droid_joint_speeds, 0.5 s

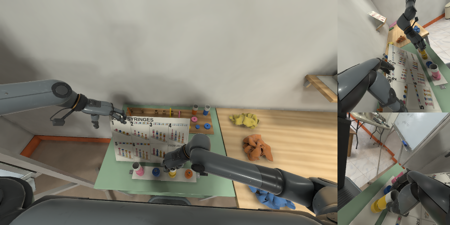R joints 18 49 -66 130 52 -56 -29, 288 -6 144, 0 0 -100, -18 98 0, 28, tips 17 23 124, 25 67 125, 6 68 124, -14 43 56. L joints 61 109 -78 132 126 -39 -54, 419 279 315, 0 0 -100, -34 94 0, 96, tips 17 12 122, 29 -106 123, 6 -107 125, -13 -40 66. Torso joints 838. Base. Camera 125 4 786, 62 3 -79, 5 -100 0

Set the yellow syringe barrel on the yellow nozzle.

[-1.04, -0.53, 0.18, -0.02, -1.95, -0.12, 1.60, 0.86, 0.000, 0.000, 0.000, 0.000, 0.000, 0.000, 0.000, 0.000, 0.000, 0.000, 0.000, 0.000, 0.00, 0.00, 0.00, 0.00, 0.00, 0.00, 0.00, 0.00, 0.000, 0.000, 0.000, 0.000, 0.000, 0.000, 0.000, 0.000, 0.000, 0.000, 0.000, 0.000, 0.000, 0.000, 0.000, 0.000]
